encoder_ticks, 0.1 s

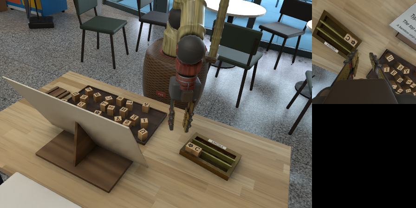R joints -22 19 31 78 1 51 -10, 614 236 106, 0 1 -100, 52 -85 -1, 37. Torso joints 177. Base. Camera 1265 405 668, -75 -30 -59, -42 90 7
1800,2264,2406,2932,2054,2631,1934,37,177,0,0,2048

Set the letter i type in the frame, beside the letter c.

1836,2233,2416,2966,2050,2626,2178,37,177,0,0,2048
